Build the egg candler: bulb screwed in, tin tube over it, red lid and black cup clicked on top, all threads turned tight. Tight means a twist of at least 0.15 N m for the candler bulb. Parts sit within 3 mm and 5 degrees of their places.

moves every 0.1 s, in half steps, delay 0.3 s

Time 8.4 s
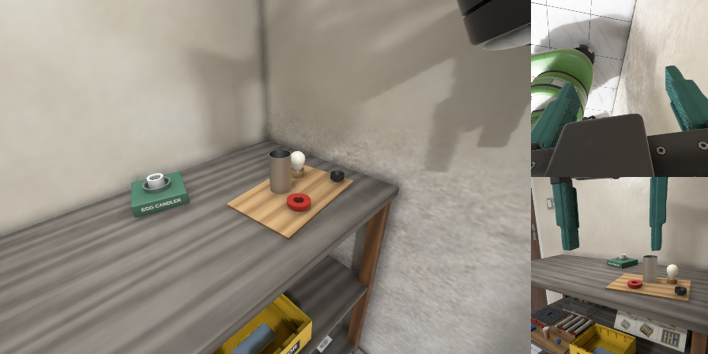C529 R603541335500600500546500589094e534489291

hold
B501499500
B505497501
B509495503
B513492504
B518489504
B522487505
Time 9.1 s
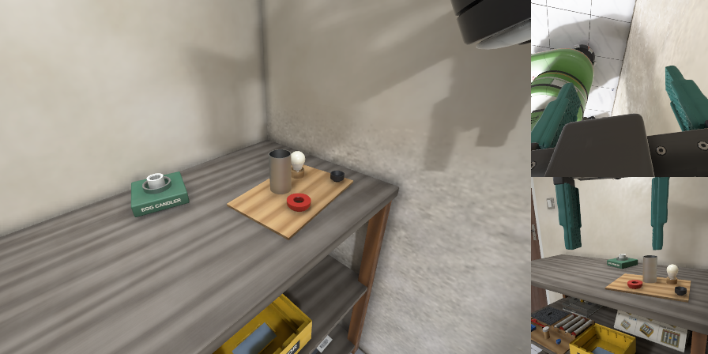C529 R601541337500600500546500589094e532489293

B526485507
B530482508
B533480508
B535479509
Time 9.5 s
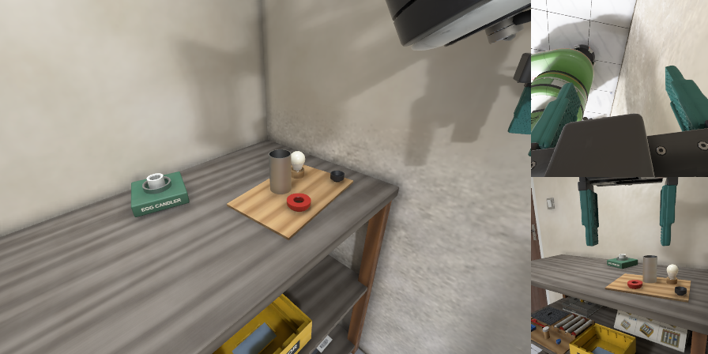C529 R594541345500600500544500590094e527489298

B537478510
B540477510
B541476511
B541475511
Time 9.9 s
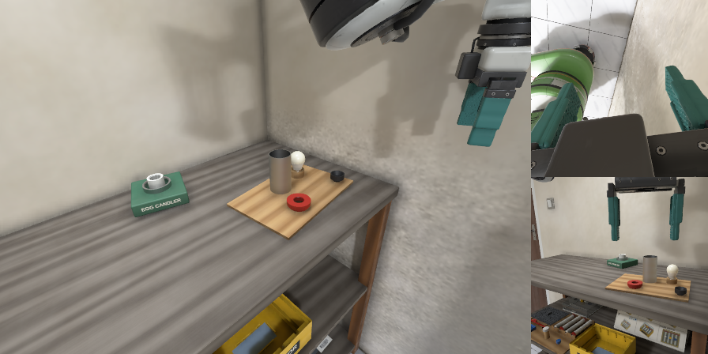C529 R581541358500600500542500591094e515489309

B541475511
B541476511
B541476510
B539477510
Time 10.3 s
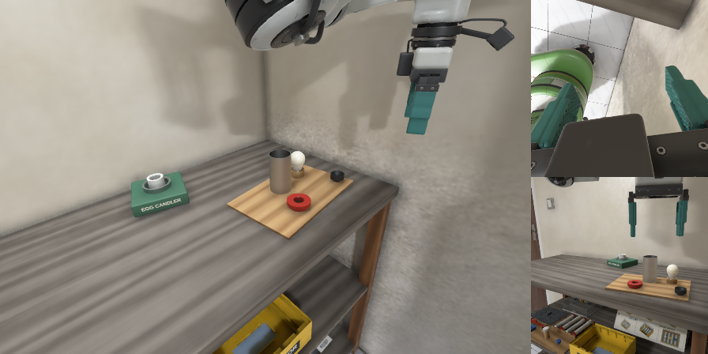C529 R564541374500600500539500592094e500489323

B537478510
B535479509
B532481508
B528483507
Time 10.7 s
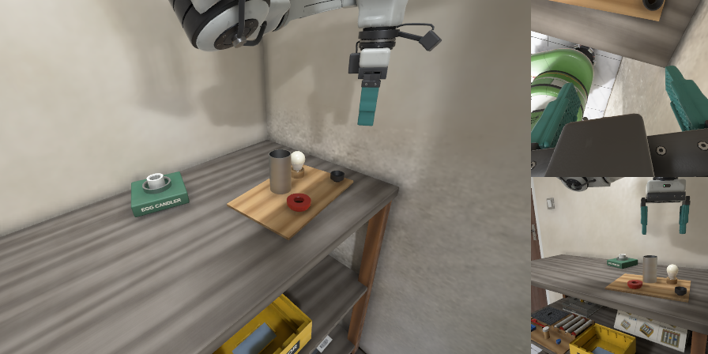C529 R547541388500600500536500593094e484489336

B524486506
B520488505
B516490504
B512493503
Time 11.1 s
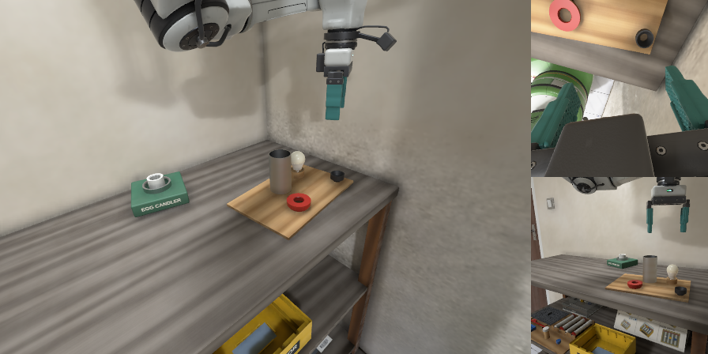C529 R534541399500600500534500594094e471489346

B508496502
hold
hold
hold
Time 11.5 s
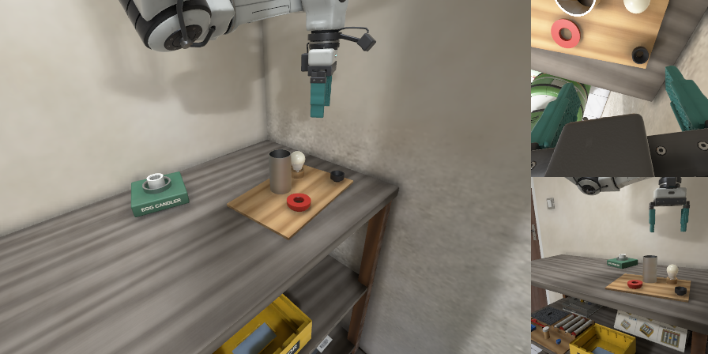C529 R527541405500600500533500594094e464489351

hold
R495504508500488500469
R487512517500474500500
R478532529500456500500
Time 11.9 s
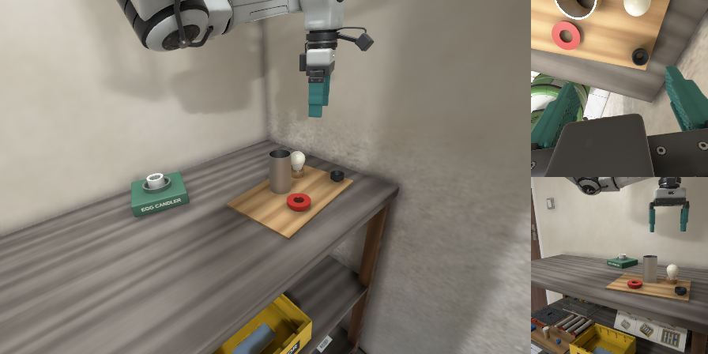C529 R527541405500600500533500594094e464489351

R473554537500442500500
R471572541500436500500
R471582541501434502500e522526494
R473582537501434502500e523522496
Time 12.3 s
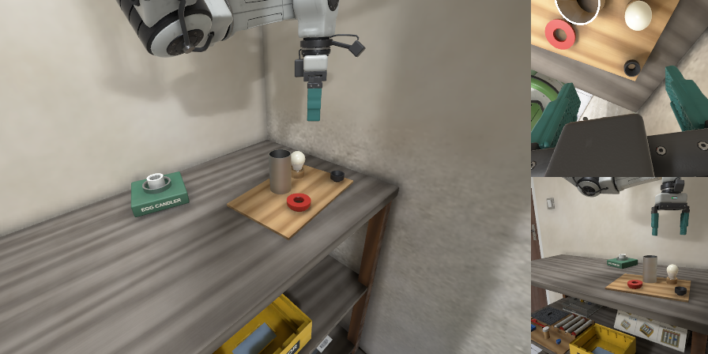C529 R523548410500600499504501600086e466492350

R476574530503436501500e524520497
R483554522502448499500
R491534512502464499500
R497514507503482501500
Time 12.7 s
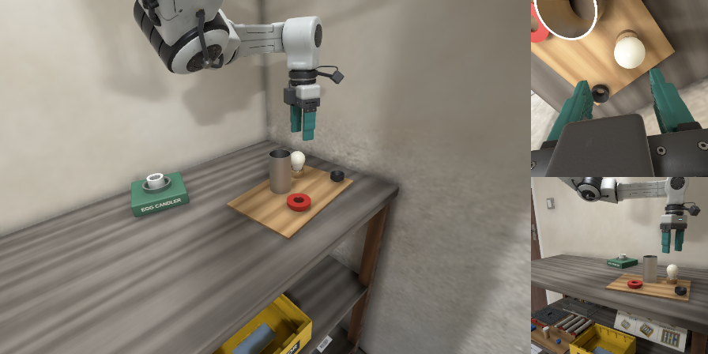C529 R517564418500600499458501591063e471497350

R499504503501494502500
R500500500
hold
R500500500
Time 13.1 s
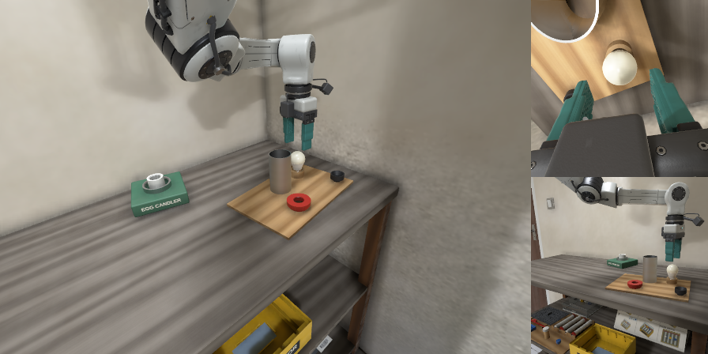C529 R516569420500600500443500582063e473499349

R500510500
R500524500
R501540497
R501548497
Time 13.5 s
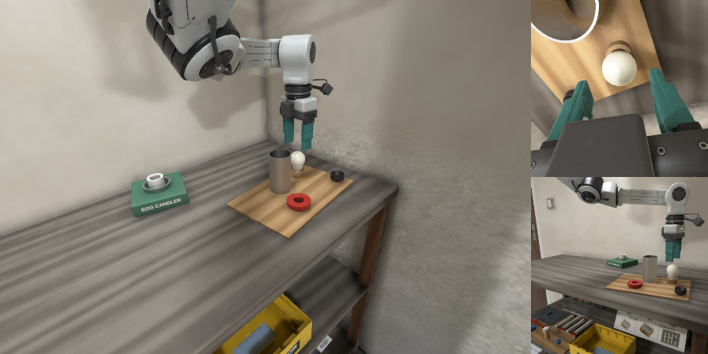C529 R515570420500600500443500582063e474499349

R500550500502500499500
R498544501
R502534499
R502522499
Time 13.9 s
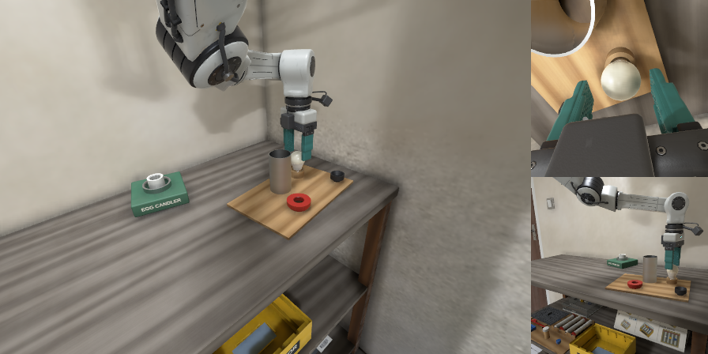C529 R515579420500600500443500582063e477502349

R500510500
hold
R500500500
R500500500500500500475
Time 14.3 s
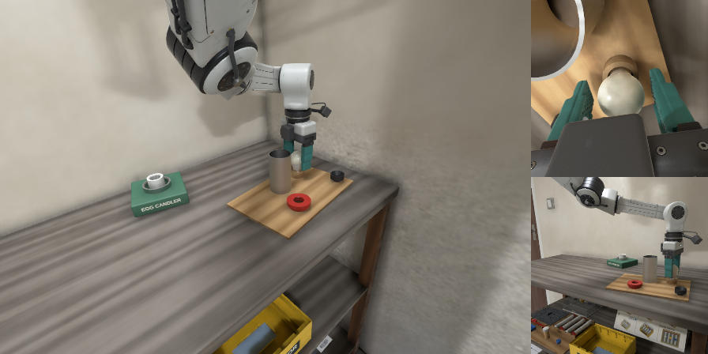C529 R516585419500600500443500582063e479503348

hold
hold
hold
hold
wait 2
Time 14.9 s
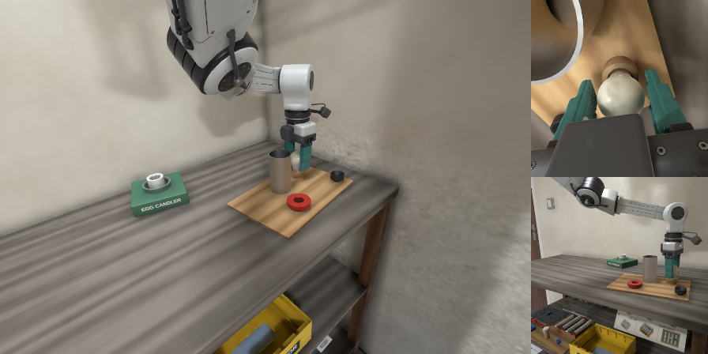C529 R516585419500600500443500582050e479503348

R500500500500500500495
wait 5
R500486500500496500504
R500470500500492500500
R496446500500486500500e473486502
R489426497500480500500e462480502
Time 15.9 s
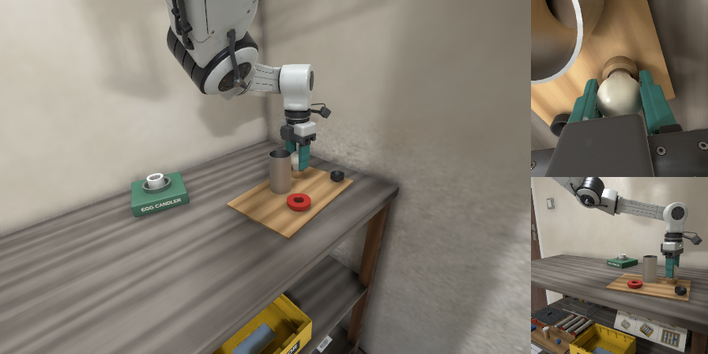C529 R516585419500600500443500582042e479503348

R468414493500478500500
R446418488498478501500
R424432482498478501500
R411448479498478501500
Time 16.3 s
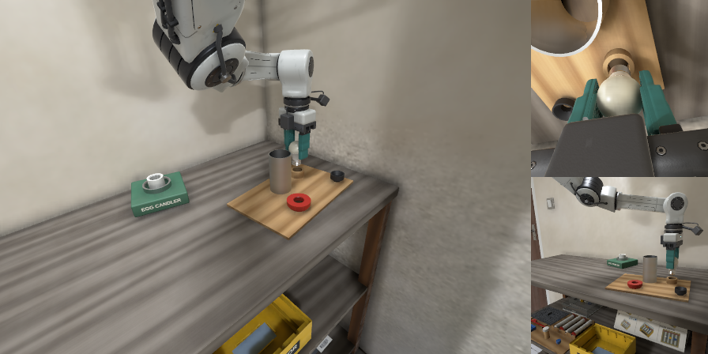C529 R514572419500600501434500575042e471500347

R401464478499478498500
R398476477499478498500e437498461
R396486478498478501500e440496459
R396490478498478501500e448498459
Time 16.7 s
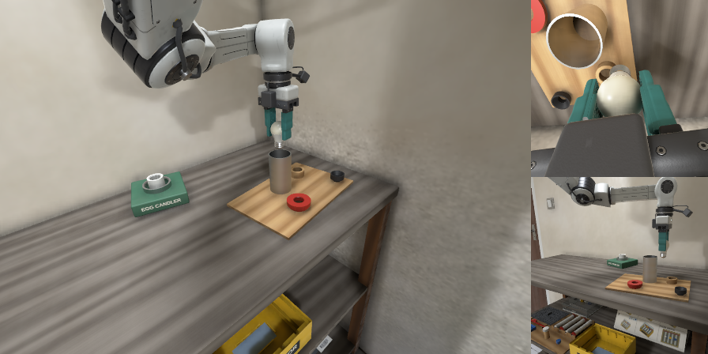C529 R497559415500600501423500563042e457500340

R395496476500478500500e455504455
R395500476500478500500e457502456
R395504476500478500500e461500458
R396506478500478500500
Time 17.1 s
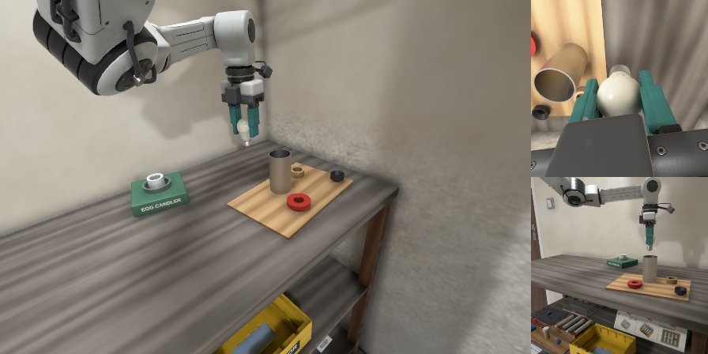C529 R478556411500600500414500552042e448499334

R395510476500478500500
R395514476499478503500
R396514478499480503500
R399514479500480500500e477490477
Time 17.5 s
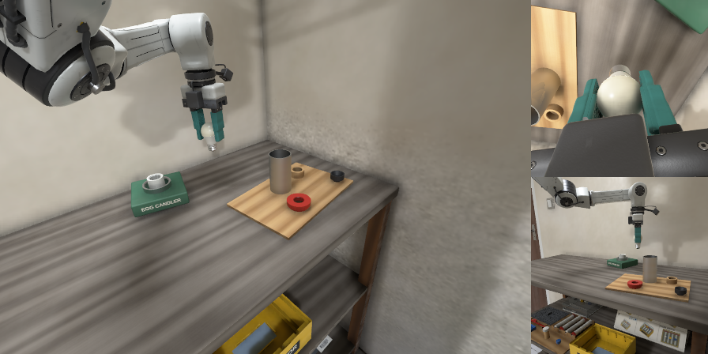C529 R456557406501600500407501537042e440500325

R403516478500478500500e479488480
R414516481500478500500e484490484
R441512486501482502500
R463506492501488502500
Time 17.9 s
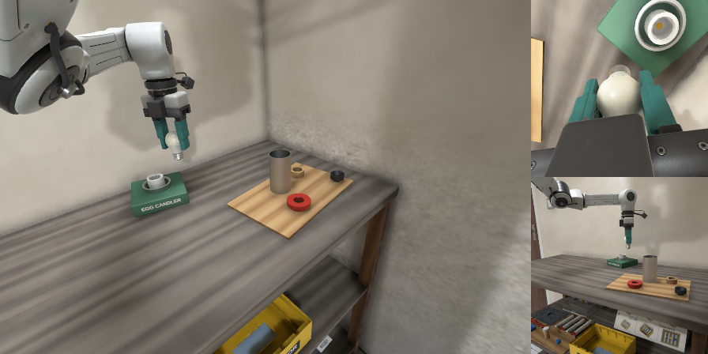C529 R434560401500600500403500522042e435499318

R482502497
hold
hold
R502500499
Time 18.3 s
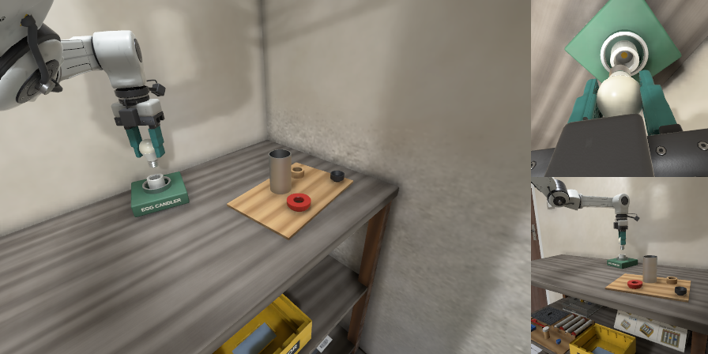C529 R420563398500600500400500509042e433498316

R502502499
R500512500
R499522503
R499528503
R499528503
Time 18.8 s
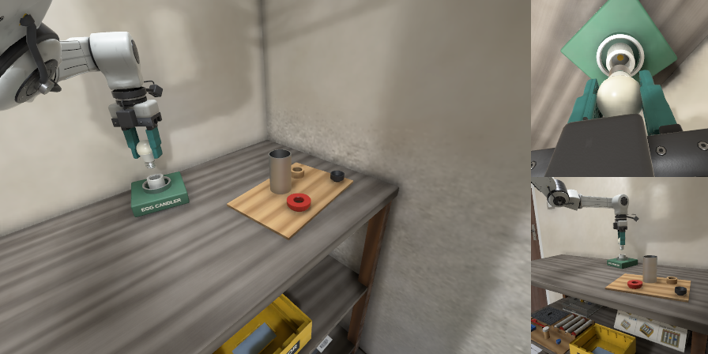C529 R420563398500600500400500509042e433498316

R501526502
R501520502
R500518500
R499518498
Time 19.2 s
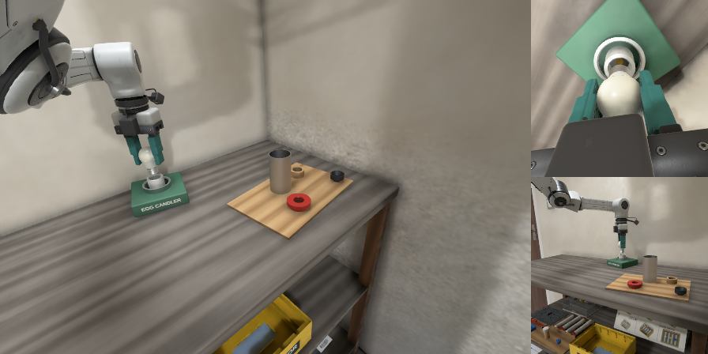C529 R420569398500600500400500509042e435500318

R500512500
hold
hold
R500502500500530500500
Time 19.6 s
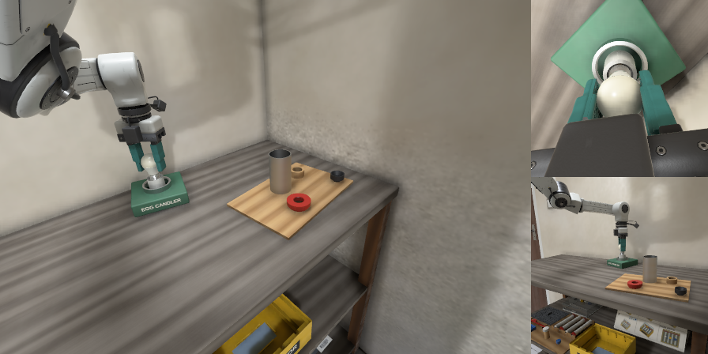C529 R420573398500600500400500509042e436500318

R500502500500564500500
R500502500500592500500e491486505
R500502500500610500500
R500502500500618500500
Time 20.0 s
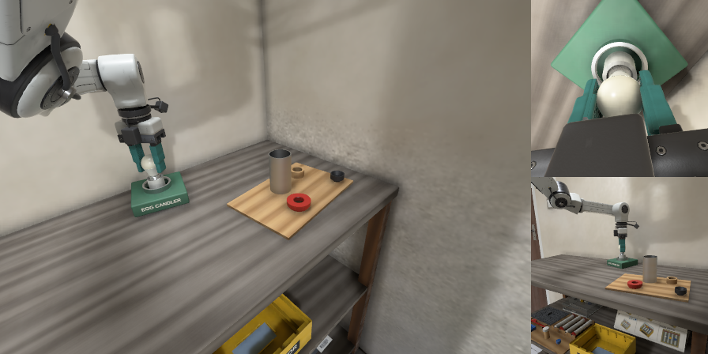C529 R420573398500600500405500530042e436500318

R501502502500618500500
R501502502500618500500e494486506
R501502502500620500500
R501502502501620502500
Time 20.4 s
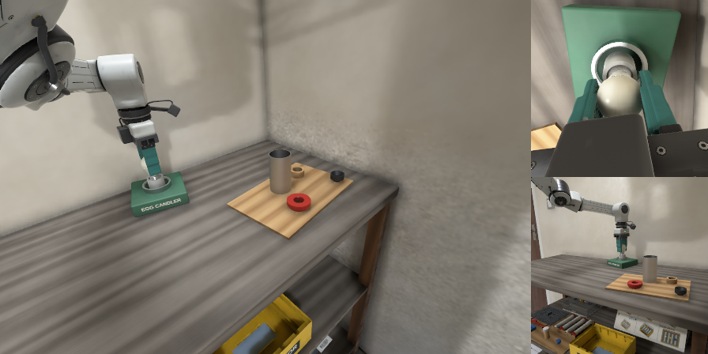C529 R419573398500600500447500585042e434498319

R501502502501618502500
R501502502500618500500e494488506
R501502502500618500500
R501502502501618502500
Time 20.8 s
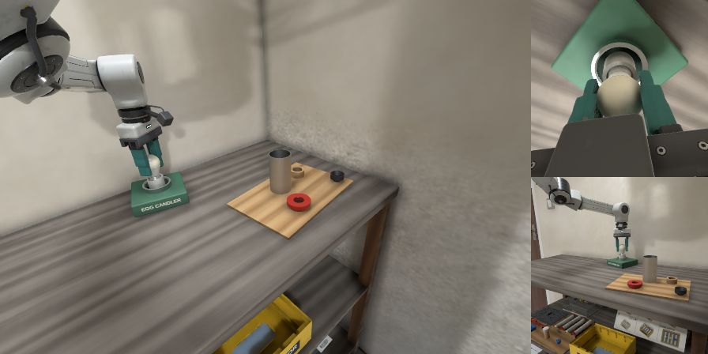C529 R419573399500600500540500592042e433495319

R501502502501618502500
R501502502500618500500e496488505
R503502501500618500500
R503502501500620500500
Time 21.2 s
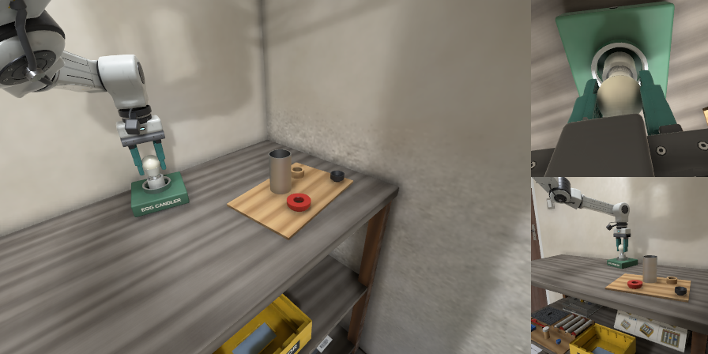C529 R420574399500600500595500530042e432494320

R503502501500620500500
R503502501500618500500e498490504
R503502501500612500500
R503502501500590500500
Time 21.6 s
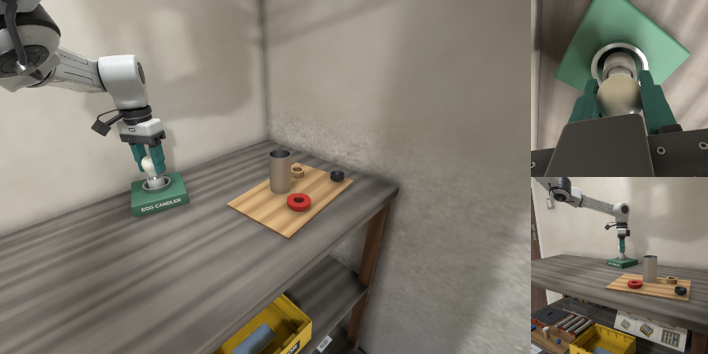C529 R420574399500600500585500447042e431492320

R503502501500562500513
R501502502500532500500
hold
hold
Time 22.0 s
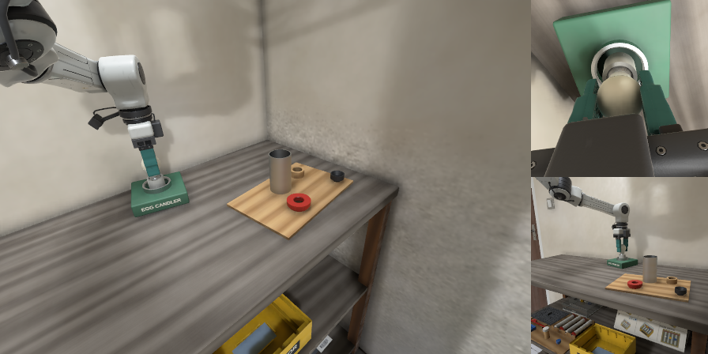C529 R420574399500600500539500408042e431490321

hold
hold
hold
hold
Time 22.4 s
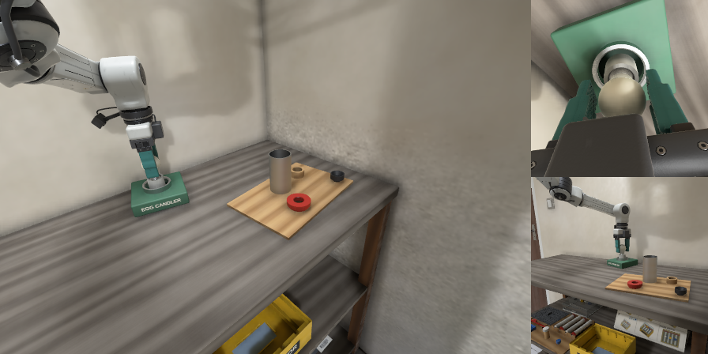C529 R420574399500600500530500405055e431491321

R499498498500470500500
R499498498500436500500
R499500498500408500500e499502498
R500500500500392500500
R500500500500384500500
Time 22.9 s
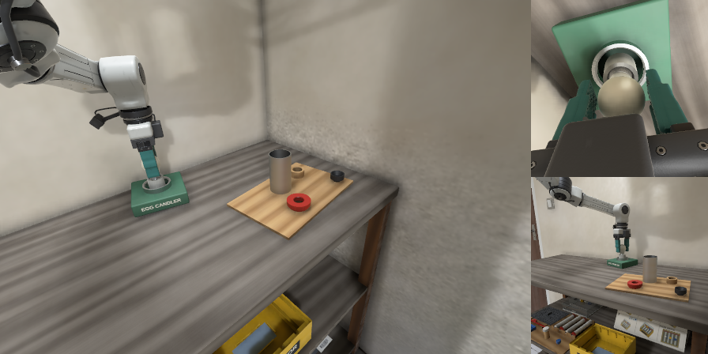C529 R420574399500600500551500414055e431491321

R500500500500382500500
R500500500500380500500e503504498
R500498500500382500500
R500498500498382501500
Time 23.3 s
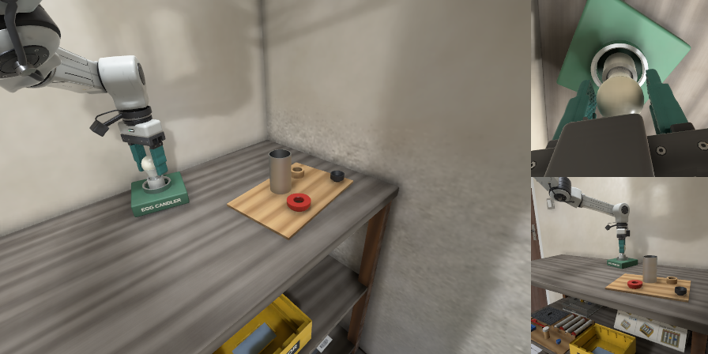C529 R420574399500600500594500467055e431492320

R502500499500382500500
R502500499500382500500e503508498
R499500498500382500500
R500498500500382500500
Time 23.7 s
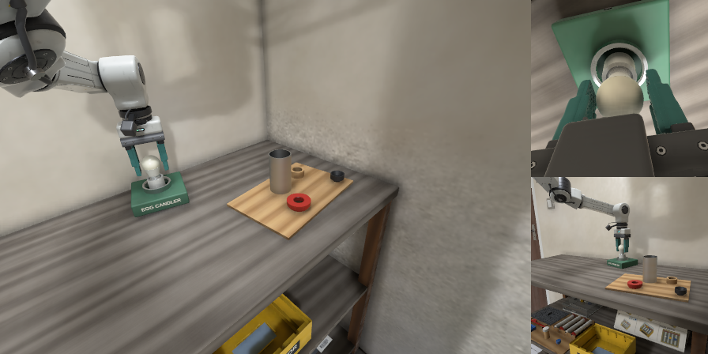C529 R420574399500600500586500550055e432493320

R502500499500382500500
R500498500500382500500e503506501
R501500502500382500500
R500500500500382500500
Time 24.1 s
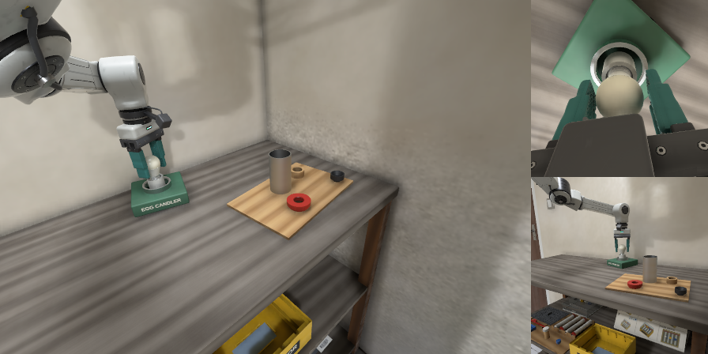C529 R420574399500600500518500598055e433496319

R502500499500386500483
R500498500500410500500e503506498
R501498502500440500500
R500500500500470500500
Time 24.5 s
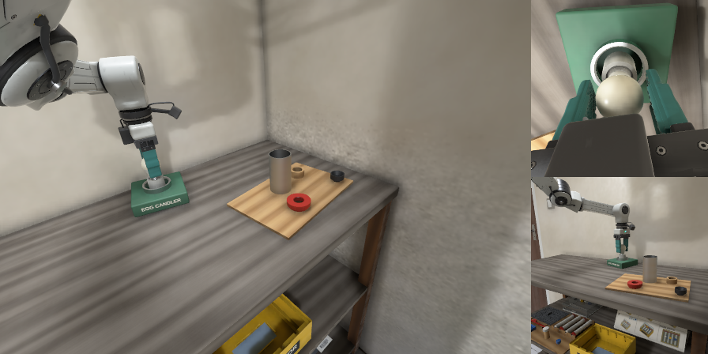C529 R420574399500600500430500572055e435499319

R502500499500494500500
R502500499500530500500
R502500499500562500500
R500502500500592500495
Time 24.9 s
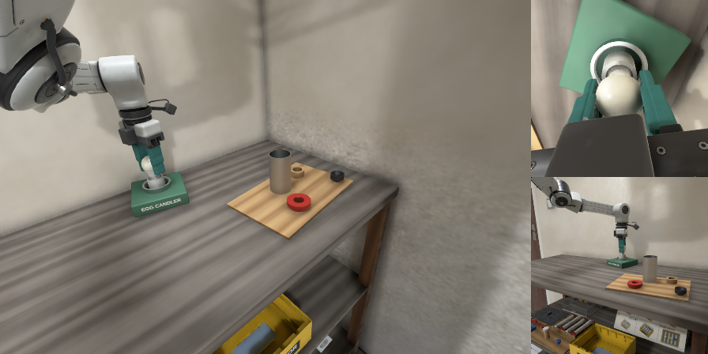C529 R420574399500600500413500550042e435499319

R500502500500610500500e492486502
R500502500500616500500
R500502500500618500500
R500500500501618502500
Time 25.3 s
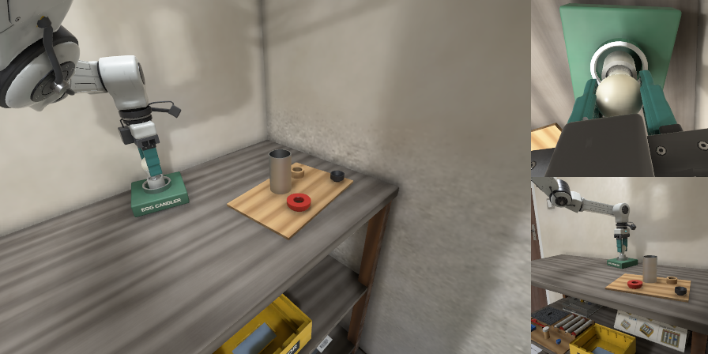C529 R420574399500600500457500590042e434497319

R500500500501618502500e492490502
R498500501500618500500
R498500501500618500500
R498500501500618500500e495490503
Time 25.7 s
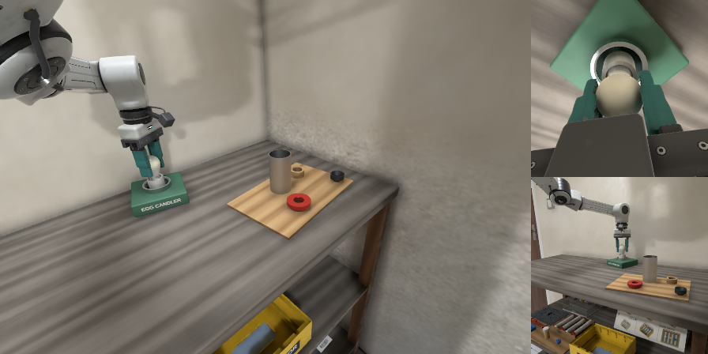C529 R420574399500600500530500595042e434496319

R499500503500618500500
R499500503500618500500
R499500503502618499500e497490502
R499500503502618499500
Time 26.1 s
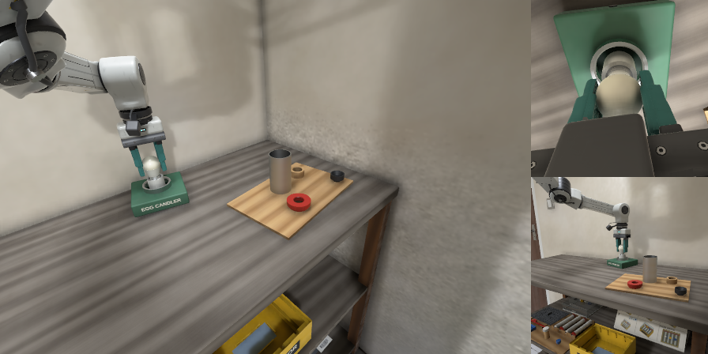C529 R420574398500600499592500540042e432494320

R499500503502618499500
R501500502500620500500
R502500503500614500500e498490504
R502500503500590500500
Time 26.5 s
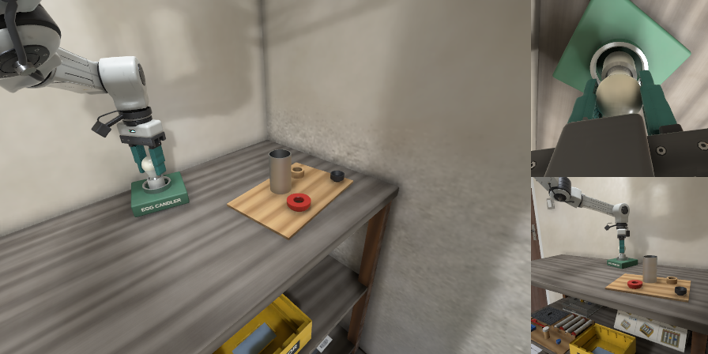C529 R420574398500600500590500457042e432492320

R502500503502560499512
R502500503500532500500
hold
hold
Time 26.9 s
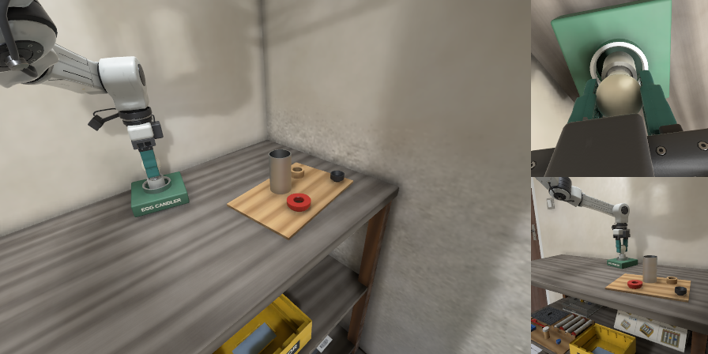C529 R419575398500600500539500408042e431491321

hold
hold
hold
hold
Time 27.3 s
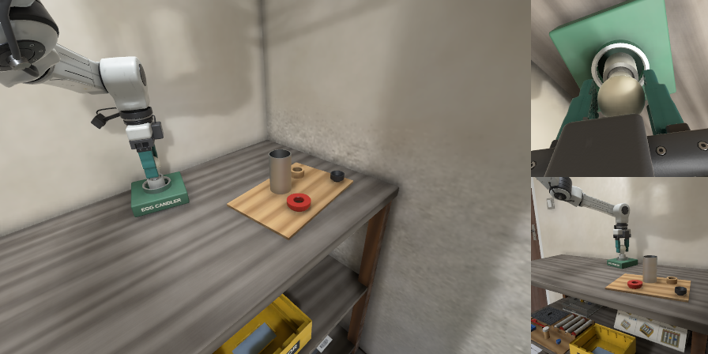C529 R420575399500600500530500405054e431490321

hold
R500500500502468499500
R500500500502436499500
R501498497500408500500e500502500
R501498497500392500500
R500500500500384500500
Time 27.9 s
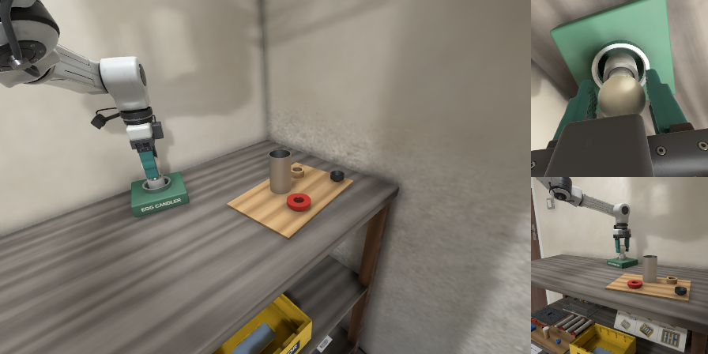C529 R420575399500600500545500410054e431491321

R500502500499382498500
R501498502500382500500e503504501
R500498500500382500500
R500498500500382500500
